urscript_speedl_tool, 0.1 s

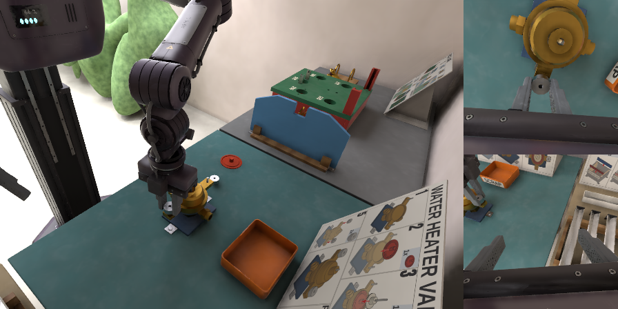R -328 355 253, 77 60 -20, -20 -5 -98, 110. L -88 461 394, 0 100 0, 92 0 -40, 25. Base. Camera 548, 7 61 79, 99 -11 0

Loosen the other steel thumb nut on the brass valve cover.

speedl(in_tool([0.000, 0.000, 0.000, 0.00, 0.00, 0.00]), a=5) # right
rq_move(0) # right
speedl(in_tool([0.000, 0.000, 0.000, 0.00, 0.00, -1.99]), a=5) # left
rq_move(255) # left
set_base([0.000, 0.000, 0.00])
